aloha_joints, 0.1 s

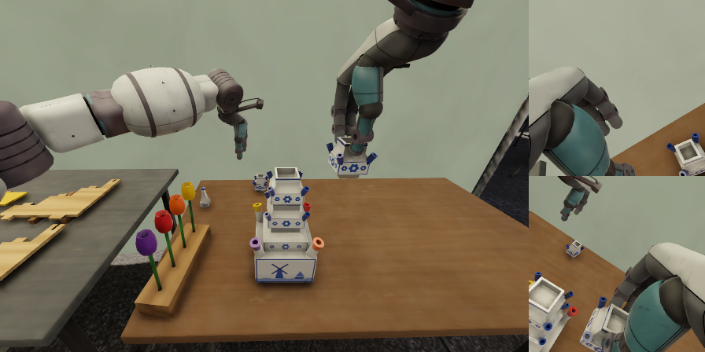R joints 146 45 -74 121 83 -93 64, 640 -72 1133, 1 0 -100, 98 21 1, 32, tips 21 31 153, 29 84 154, 6 84 154. L joints 136 39 -91 79 67 -72 53, 969 229 965, 0 0 -100, -99 -17 0, 51, tips 21 -22 153, 30 -93 154, 6 -94 154. Torso joints 267. Head 10 28. Camera 271 16 1244, 87 15 -47, 17 -98 0
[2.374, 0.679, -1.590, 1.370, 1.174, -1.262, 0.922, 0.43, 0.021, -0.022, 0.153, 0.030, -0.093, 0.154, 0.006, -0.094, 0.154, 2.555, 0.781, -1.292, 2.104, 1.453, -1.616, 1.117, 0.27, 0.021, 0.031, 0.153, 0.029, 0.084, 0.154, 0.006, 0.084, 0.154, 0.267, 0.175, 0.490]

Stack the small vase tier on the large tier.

[2.373, 0.680, -1.590, 1.372, 1.173, -1.261, 0.923, 0.42, 0.022, -0.022, 0.153, 0.030, -0.093, 0.154, 0.006, -0.093, 0.154, 2.593, 0.659, -1.294, 2.046, 1.457, -1.648, 1.188, 0.15, 0.023, 0.055, 0.147, 0.029, 0.067, 0.150, 0.006, 0.077, 0.152, 0.268, 0.174, 0.492]
